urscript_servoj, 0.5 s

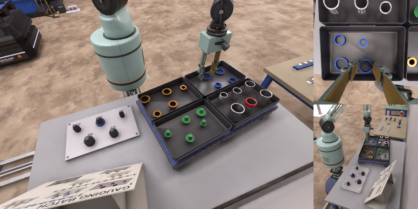R joints 41 43 135 -3 1 52, 434 -352 105, 0 0 -100, -100 0 0, 57. Torso joints 223. Base. Camera -26 -916 666, 16 62 -77, 94 -33 -7
servoj([0.7167, 0.7576, 2.3599, -0.0513, 0.0222, 0.9012])
rq_move(172)
set_torso([0.223])
set_base([0.000, 0.000, 0.0000])

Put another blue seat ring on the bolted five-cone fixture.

servoj([0.7224, 0.6554, 2.3636, -0.0098, 0.1209, 0.8540])
rq_move(186)
